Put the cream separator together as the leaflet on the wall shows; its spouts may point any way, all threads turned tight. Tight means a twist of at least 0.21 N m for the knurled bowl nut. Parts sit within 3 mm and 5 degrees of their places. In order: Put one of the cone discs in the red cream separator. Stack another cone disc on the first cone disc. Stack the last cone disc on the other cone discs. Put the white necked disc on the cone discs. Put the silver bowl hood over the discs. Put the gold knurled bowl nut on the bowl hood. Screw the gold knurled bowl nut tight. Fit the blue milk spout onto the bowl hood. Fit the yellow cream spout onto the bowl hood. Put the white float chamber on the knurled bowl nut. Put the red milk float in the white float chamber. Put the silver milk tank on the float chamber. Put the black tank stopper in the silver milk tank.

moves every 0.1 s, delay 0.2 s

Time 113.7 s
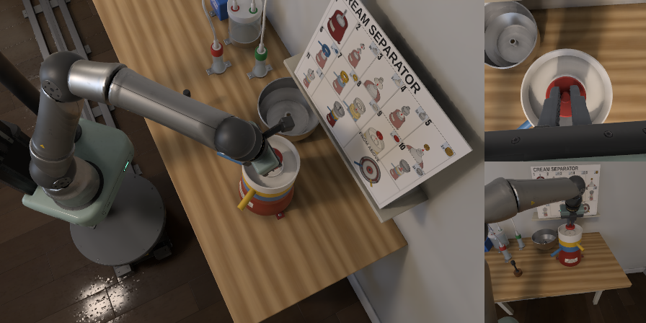C570 R516721335537591520547500412013e410669357

hold
R500501500
R500507499
R501513499
R501516500
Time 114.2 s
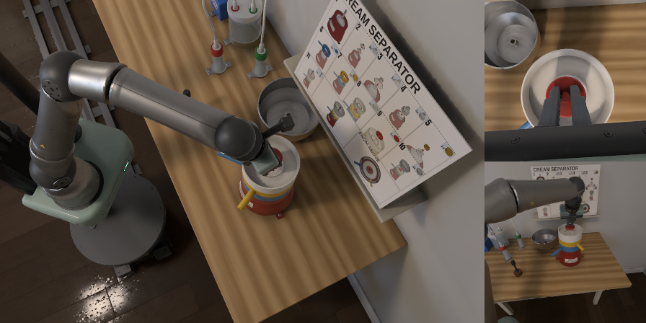C570 R516721335537591520547500412013e410669357

R500516500
R500512501
R500508500
hold
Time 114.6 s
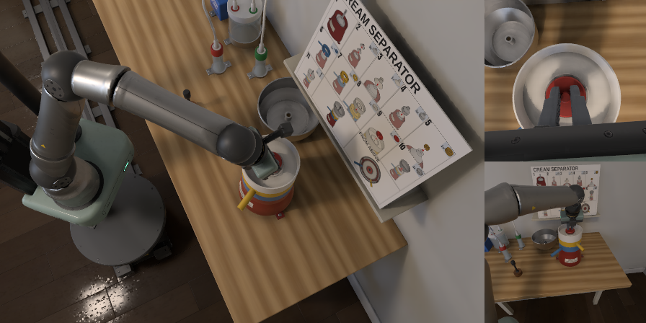C570 R516728335537591520547500412013e411669358

hold
hold
R500500500501500500521
hold
hold
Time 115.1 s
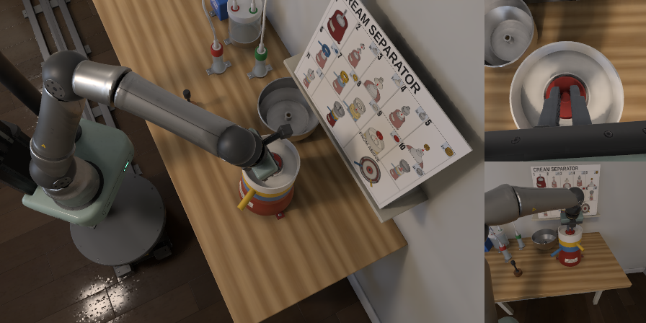C570 R516730335537591520547500412013e411669358

hold
hold
hold
hold
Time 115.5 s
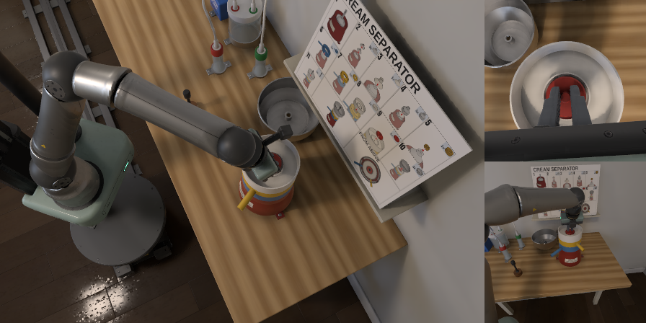C570 R516730335537591520547500412017e411669358

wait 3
R499492500
R497485501
R494480508499498500500
R492480519500497499500
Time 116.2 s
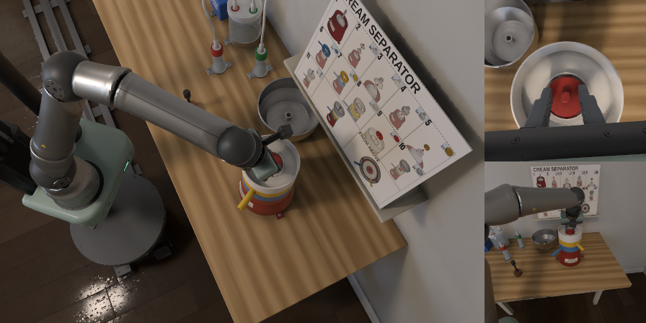C570 R516728335537591520547501412034e411669358

R491485532500494499500e484494506
R492494542500490499500e485496509
R494506547500489498500
R495515547500489498500
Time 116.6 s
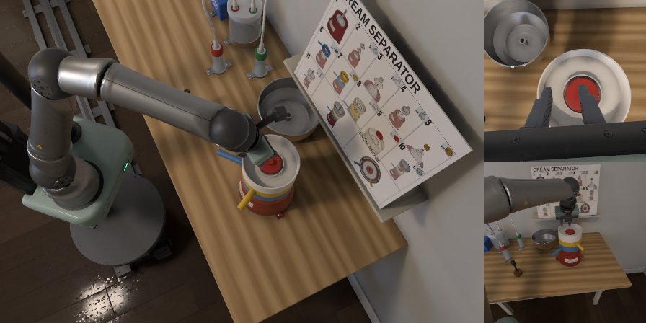C570 R513720343537590522552500415034e405667358

R497521546500489498500
R499526544500489498497
R499529541500488498497
R499532540501488498500
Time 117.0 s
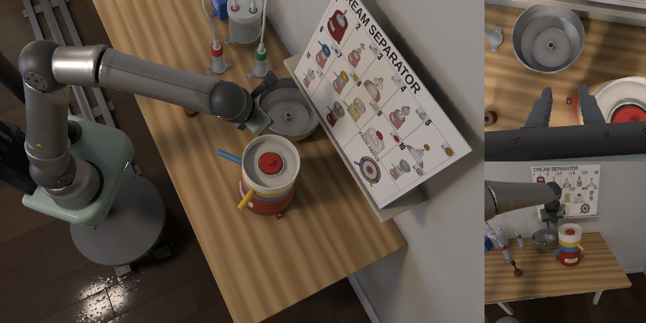C570 R511726364535589528566498425034e401666362

R499533538501489498500
R500535537501489498500
R500535535501489498500e512511515
R500535531501489498500
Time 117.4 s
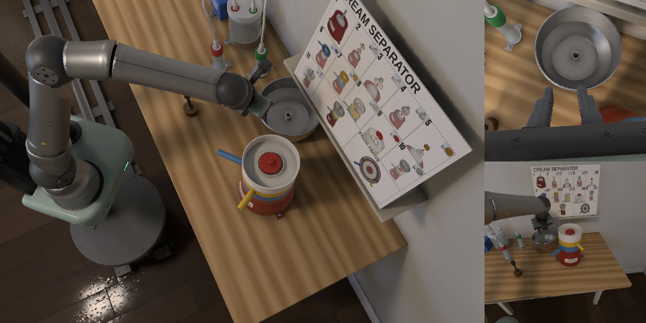C570 R510740382532588535578496438031e403668366

R500531527501491498500
R501526521501493499500
R500519514500495499500
R501513509500497499500
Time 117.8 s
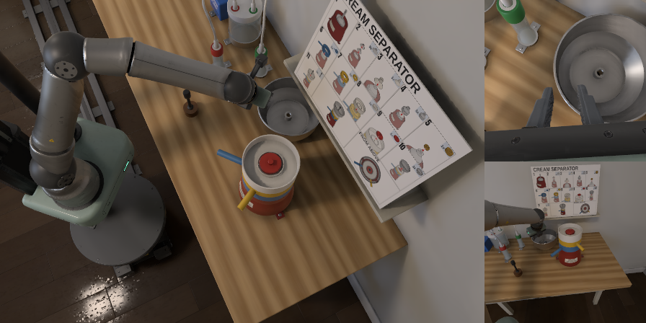C570 R510755396529587541587494451031e408673372

R500506504
R500502501
hold
R500500500
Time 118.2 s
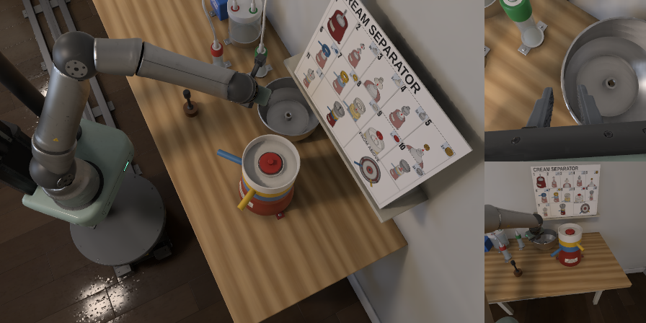C570 R510761401527586542589493456031e411675374

R500501500
R502506503
R503513506
R504519508
